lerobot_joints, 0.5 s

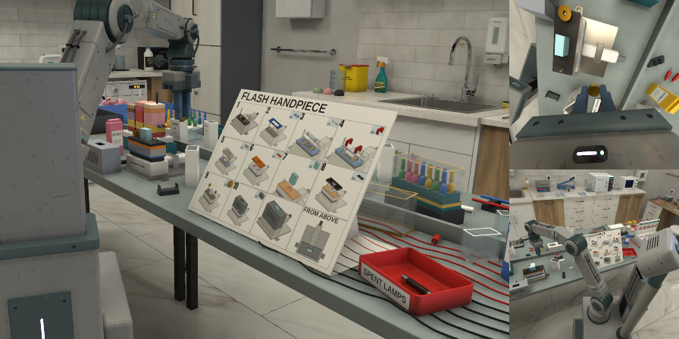R joints 40 27 3 72 -1 80 -77, 497 -350 167, 0 0 -100, 63 -77 0, 22. Torso joints 401. Base. Camera -893 -51 384, 91 -34 -25, -34 -94 2
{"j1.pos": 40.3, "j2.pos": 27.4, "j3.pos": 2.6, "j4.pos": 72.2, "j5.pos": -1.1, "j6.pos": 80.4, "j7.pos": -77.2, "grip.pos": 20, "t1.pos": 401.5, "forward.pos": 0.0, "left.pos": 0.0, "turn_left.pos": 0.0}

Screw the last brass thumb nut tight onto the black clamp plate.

{"j1.pos": 45.3, "j2.pos": 16.7, "j3.pos": 14.5, "j4.pos": 90.0, "j5.pos": -4.3, "j6.pos": 74.2, "j7.pos": -134.2, "grip.pos": 11, "t1.pos": 401.4, "forward.pos": 0.0, "left.pos": 0.0, "turn_left.pos": 0.0}
